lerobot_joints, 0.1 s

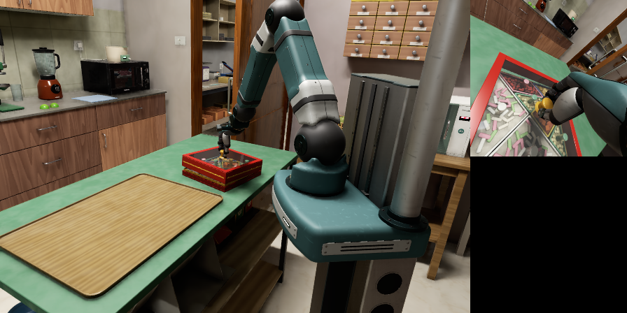R joints 73 30 120 -11 3, 231 -516 97, 6 -7 -100, 24 -97 8, 13, tips 16 33 124, 21 64 126, 4 58 124. Torso joints 620. Base. Camera 354 680 519, -13 -93 -34, -99 12 4
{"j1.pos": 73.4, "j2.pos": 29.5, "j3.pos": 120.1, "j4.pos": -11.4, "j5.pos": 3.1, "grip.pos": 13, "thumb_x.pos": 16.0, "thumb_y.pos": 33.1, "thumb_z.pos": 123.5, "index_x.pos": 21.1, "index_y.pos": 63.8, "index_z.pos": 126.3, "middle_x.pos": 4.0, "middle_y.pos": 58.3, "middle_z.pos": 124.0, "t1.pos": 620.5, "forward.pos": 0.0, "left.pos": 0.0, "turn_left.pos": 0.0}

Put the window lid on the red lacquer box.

{"j1.pos": 73.1, "j2.pos": 30.2, "j3.pos": 120.2, "j4.pos": -12.4, "j5.pos": 3.2, "grip.pos": 0, "thumb_x.pos": 17.8, "thumb_y.pos": 45.4, "thumb_z.pos": 119.6, "index_x.pos": 20.4, "index_y.pos": 54.6, "index_z.pos": 123.8, "middle_x.pos": 4.3, "middle_y.pos": 57.4, "middle_z.pos": 123.2, "t1.pos": 620.6, "forward.pos": 0.0, "left.pos": 0.0, "turn_left.pos": 0.0}
